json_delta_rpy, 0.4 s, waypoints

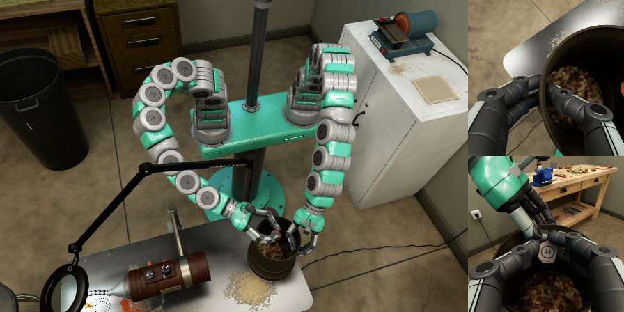R 641 -156 204, 58 76 -29, 80 -60 3, 11, tips 0 -15 145, 12 11 145, -12 17 146. L 694 -94 158, 42 -37 -83, -66 -75 0, 0, tips 0 7 145, 12 -9 146, -12 -9 146. Camera 1022 -440 1249, -54 19 -82, 28 96 4

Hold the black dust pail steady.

{"right": {"position": {"x": 0.0, "y": -0.3, "z": 0.1}, "grip": 0.10, "thumb": {"thumb_x": 0.0, "thumb_y": -1.1, "thumb_z": 0.0}, "index": {"index_x": 0.0, "index_y": 0.5, "index_z": 0.2}, "middle": {"middle_x": 0.0, "middle_y": 1.1, "middle_z": 0.0}}, "left": {"position": {"x": -0.5, "y": -0.3, "z": 0.4}, "thumb": {"thumb_x": 0.0, "thumb_y": -8.7, "thumb_z": -4.2}, "index": {"index_x": 0.0, "index_y": 6.7, "index_z": -2.9}, "middle": {"middle_x": 0.0, "middle_y": 6.6, "middle_z": -2.8}}}
